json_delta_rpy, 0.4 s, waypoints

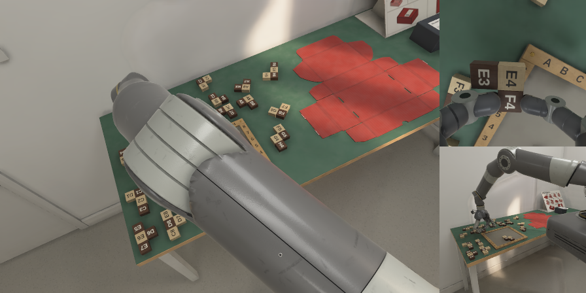R 692 322 66, 2 -2 -100, 56 -83 3, 21, tips 0 -26 159, 30 105 171, 0 19 160, -30 105 171. Base. Camera 199 199 775, 56 -4 -83, -25 -96 -12

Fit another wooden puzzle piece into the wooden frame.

{"arm": {"position": {"x": -15.5, "y": -51.4, "z": 1.7}, "rotation": {"roll": -0.1, "pitch": 0.3, "yaw": 17.3}, "grip": 0.04, "thumb": {"thumb_x": 0.0, "thumb_y": 7.9, "thumb_z": -3.5}, "index": {"index_x": 0.0, "index_y": -10.9, "index_z": 5.4}, "middle": {"middle_x": 0.0, "middle_y": -11.9, "middle_z": -6.2}, "ring": {"ring_x": 0.0, "ring_y": -10.9, "ring_z": 5.4}}}
